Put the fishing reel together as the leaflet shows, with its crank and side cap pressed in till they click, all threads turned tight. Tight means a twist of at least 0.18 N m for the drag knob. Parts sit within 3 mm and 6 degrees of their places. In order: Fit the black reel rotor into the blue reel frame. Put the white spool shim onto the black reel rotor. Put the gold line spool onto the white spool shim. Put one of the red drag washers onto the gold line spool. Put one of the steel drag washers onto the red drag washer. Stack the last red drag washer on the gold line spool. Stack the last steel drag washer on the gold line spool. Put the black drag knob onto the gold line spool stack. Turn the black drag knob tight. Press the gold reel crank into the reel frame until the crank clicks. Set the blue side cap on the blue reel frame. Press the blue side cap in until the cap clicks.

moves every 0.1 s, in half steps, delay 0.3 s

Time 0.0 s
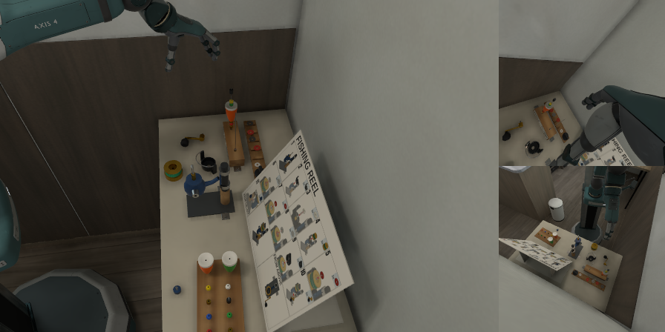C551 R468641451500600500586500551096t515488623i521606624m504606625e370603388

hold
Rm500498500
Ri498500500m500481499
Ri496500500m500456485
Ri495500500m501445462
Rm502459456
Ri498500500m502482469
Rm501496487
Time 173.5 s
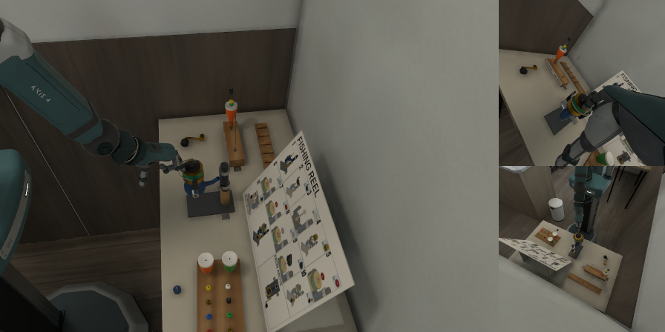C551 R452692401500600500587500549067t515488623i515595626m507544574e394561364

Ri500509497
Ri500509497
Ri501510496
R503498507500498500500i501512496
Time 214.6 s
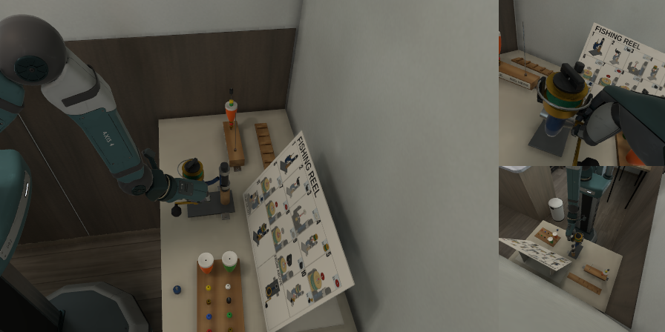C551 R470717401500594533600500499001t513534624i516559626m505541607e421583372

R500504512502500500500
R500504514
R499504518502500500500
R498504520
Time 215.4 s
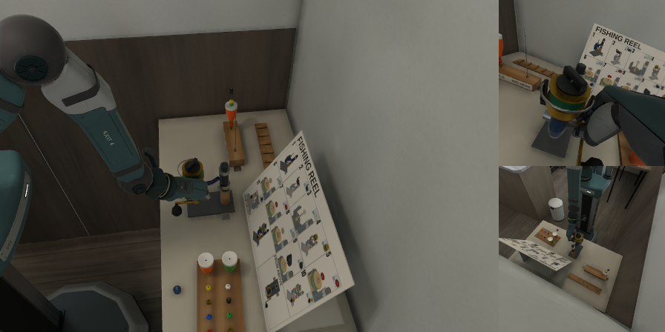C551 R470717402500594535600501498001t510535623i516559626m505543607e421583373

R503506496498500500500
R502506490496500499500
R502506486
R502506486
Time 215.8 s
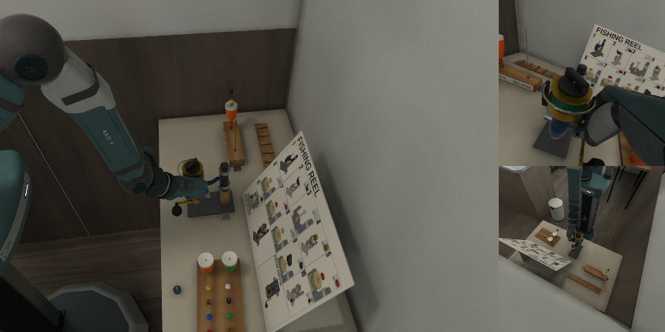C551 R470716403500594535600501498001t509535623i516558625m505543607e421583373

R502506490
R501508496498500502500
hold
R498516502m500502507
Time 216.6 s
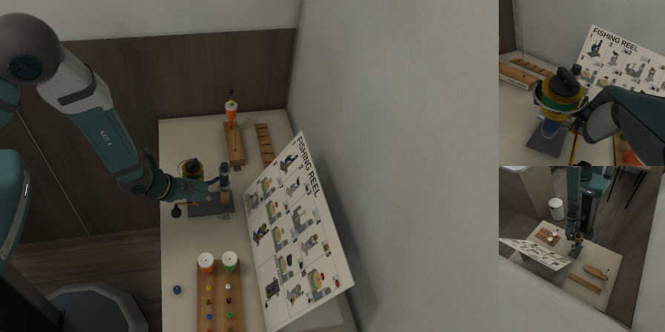C551 R470715400501594533600500498000t516541622i517549623m505541608e421582371

R498516500506508503500
R498514498511516506500
R499512496513518508500
R499512496513518506500
R497510495513520506500
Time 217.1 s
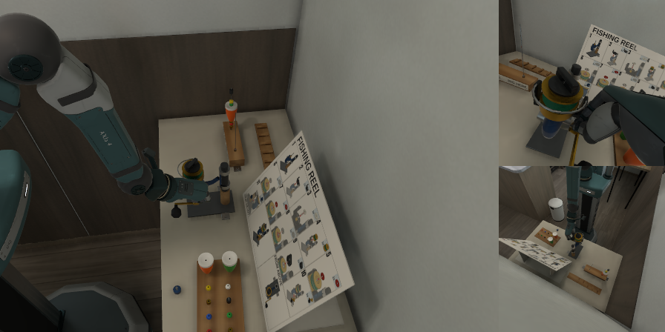C551 R470715400501594535600500496000t516541622i517550623m505542614e421582371

R497510495513518506500
R499508496507512505500
hold
R498508498
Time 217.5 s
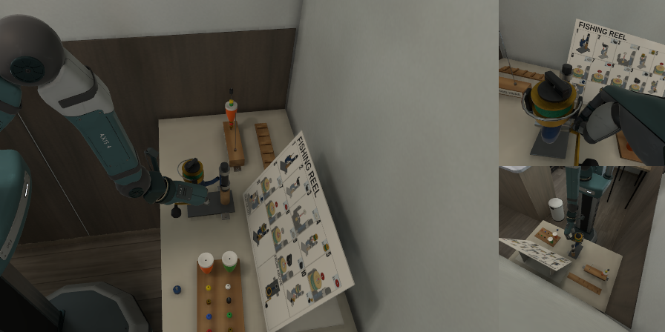C551 R470715399502590543599505485000t516542621i518550623m505542614e421582371

hold
Rt503516493i504482489m500497489
R498508498t499489503i498513503m501499463
R496510497t499489502i498514503
R496510497m501503478
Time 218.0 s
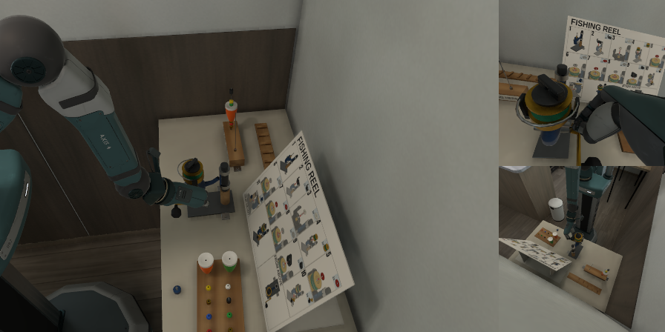C551 R470715399503588547597508478000t516542621i518549623m505543614e422582370

R500508498t499494501i499508502m500502495
R500506500i500503501m500500498
R498504500t500500501i500501500m500500498
Rt500501500
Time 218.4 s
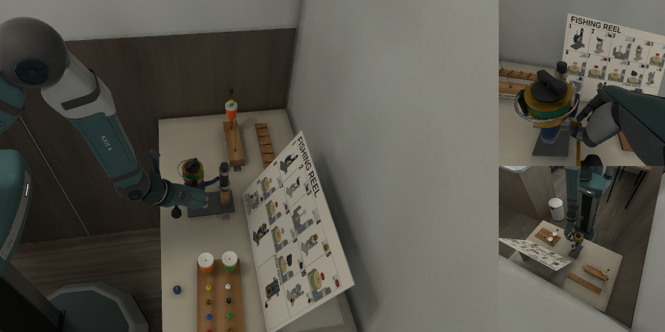C551 R470717399503588547597509478006t515532623i516562626m506542578e422583371

R498502498m500501499
Rt500501500m500501499
R500502500m500501499
Rm500501499
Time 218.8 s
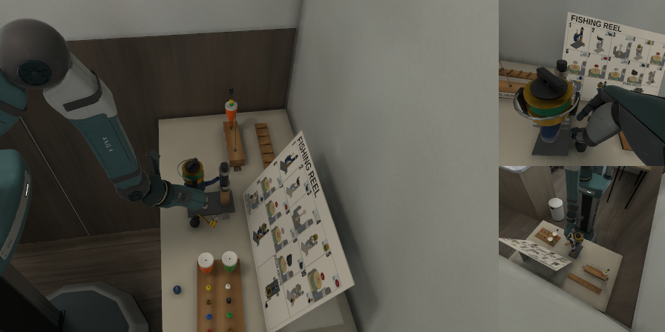C551 R470717399503588547597509478007t515531624i516563626m506542576e423584371

Rm500500499
hold
Rt500501500
hold
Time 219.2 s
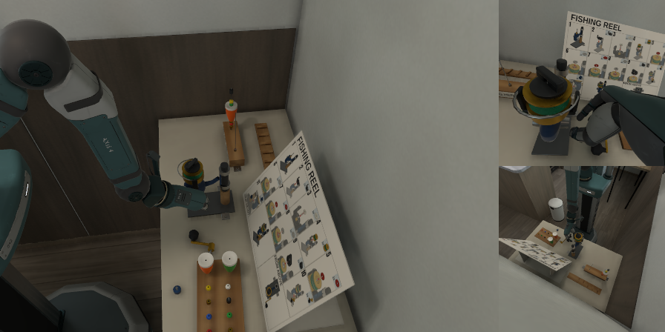C551 R470718399503588547597509478007t515531624i516564626m506544575e423584371

hold
hold
hold
hold
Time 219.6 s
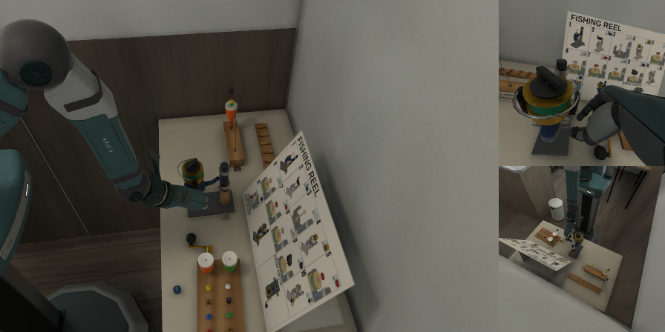C551 R470718399503588547597509478007t515532624i516564626m506544575e423584371

R499500482500504498500t500487500i499513500
R495502462503510496500t500486500i499514500
R487510447510518488500
R479520437521524475500
R471530434529528464500i500501500
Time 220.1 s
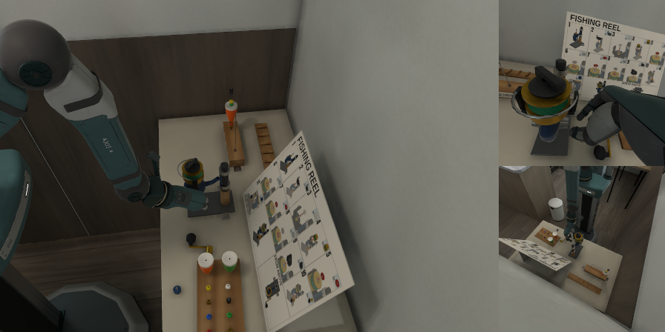C551 R470718397504588547597508477010t515530624i515566626m506544575e423584370

R467536433532530457500
R470538442532526459500i500499500
R474536455527520464500
R483534473516512477500
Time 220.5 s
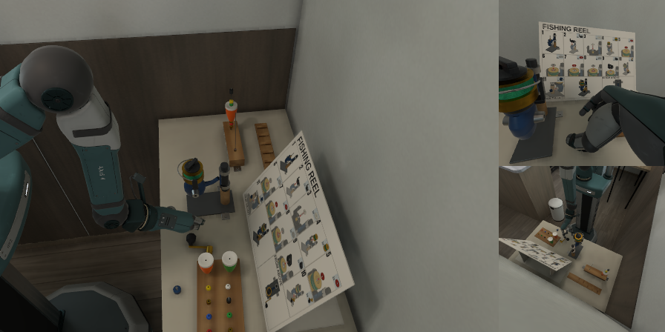C551 R466721385526579556592497461027t515519624i515577626m506543574e432595366

R490532486510506488500
R495520493i500498499
hold
hold
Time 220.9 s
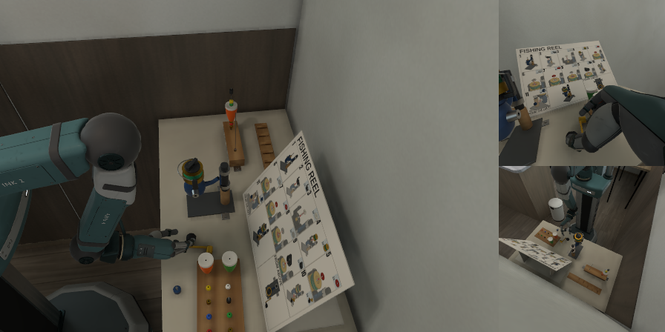C551 R462728376552558563583484447027t515518624i515577626m506543574e444623363

hold
hold
R505510505
R508522510500498500500
R513528517500496500500
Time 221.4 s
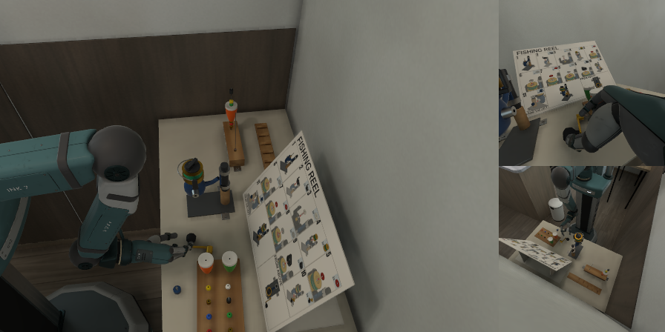C551 R461730375554555563582483445026t515518624i515575625m506543574e445628362

R517532521500496500500
R515524519500496500500
R512516514500496500500
R507508507
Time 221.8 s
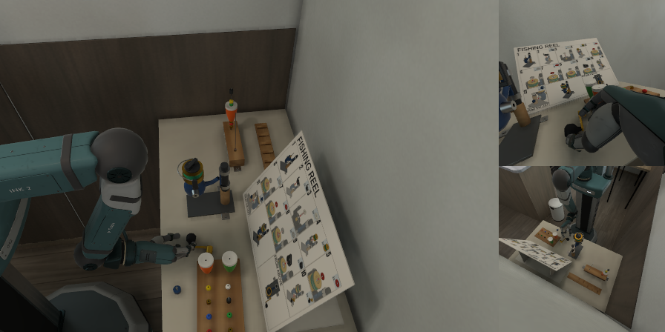C551 R463734377553555564583483447026t515518624i515575625m506543574e445631364

hold
hold
Rt500504500i500496500
hold
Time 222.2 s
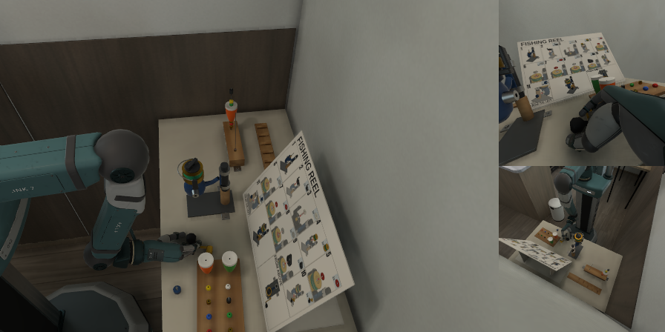C551 R466738380552555566584483449026t515518624i515575625m506543574e444634366

Rt500504500i500496500
Rt500504500i500496500
Rt500504500i500496500
Rt500504500i500496500
Rt500504500i500496500
Rt500504500i500496500
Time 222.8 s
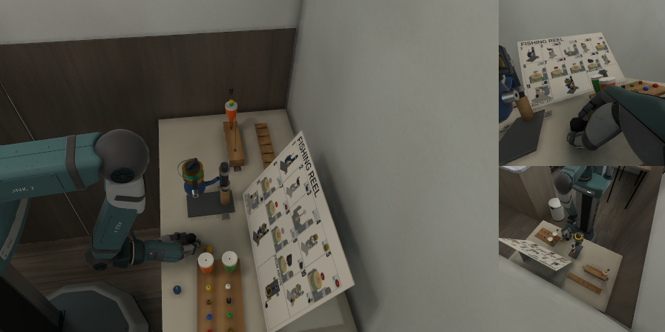C551 R466738380552555566584483449019t515523624i515571625m506543574e444634366

Rt500502500i500498500
Rt500510497i501490497m500500498
Rt501517495i502483495m500500497
Rt501520494i503481494m500500497
Ri503480494m500500497
Rt502520494m500500497
